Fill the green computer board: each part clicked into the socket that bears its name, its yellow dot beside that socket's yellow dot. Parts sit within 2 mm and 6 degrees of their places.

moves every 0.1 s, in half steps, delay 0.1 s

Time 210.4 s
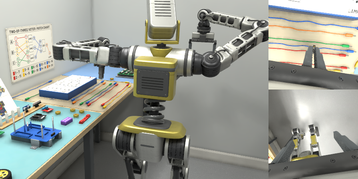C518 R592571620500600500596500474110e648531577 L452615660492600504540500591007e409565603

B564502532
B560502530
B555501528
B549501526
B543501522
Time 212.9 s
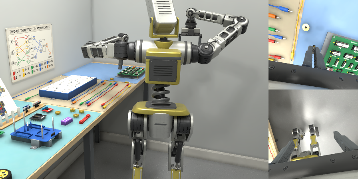C518 R588572683500600500600500492110e652531652 L480617729491600502528500596007e435577679

L574524564
L546528541502502499500
L521528519
L504520505
hold
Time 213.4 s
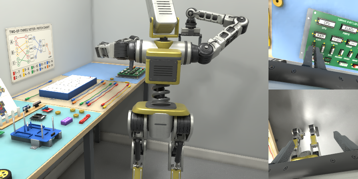C518 R588572683500600500600500492110e652531652 L497623743491600503531500595007e451579691

hold
hold
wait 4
L500508500
L500518500500502500500
L500520500
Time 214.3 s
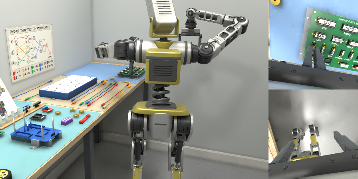C518 R588572683500600500600500492110e652531652 L497624743492600503531500595007e451579690

L499514498
L501510497
L500508500
L501508502
L500506500
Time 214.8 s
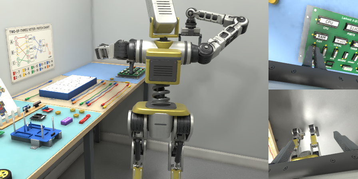C518 R588572683500600500600500492110e652531652 L497628743492600503531500595007e451581690

L500506500
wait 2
L500516500
L498528501
L498536501
L498542501
